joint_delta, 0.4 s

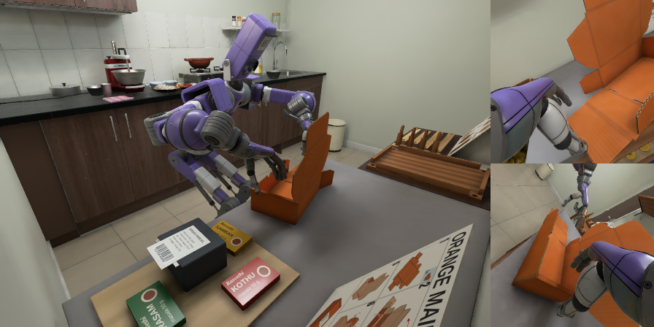R joints 59 86 -7 79 123 -74 -90, 511 -493 876, 42 -5 -91, 34 94 10, 73, tips 15 3 125, 21 91 125, 4 91 126, -12 91 122. L joints 120 19 -82 106 46 -68 73, 555 -119 832, 8 -25 -96, -91 37 -17, 49, tips 15 -3 124, 15 -91 125, 6 -44 75, -10 -40 66. Torso joints 235. Base. Camera 742 -1090 1238, -41 81 -43, 89 45 0

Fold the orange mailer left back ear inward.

R495592424577523606701499t500500500i500500501m500500500r500500500 L501500500501500499500501t500500500i500500500m500500499r500501500 B500500500
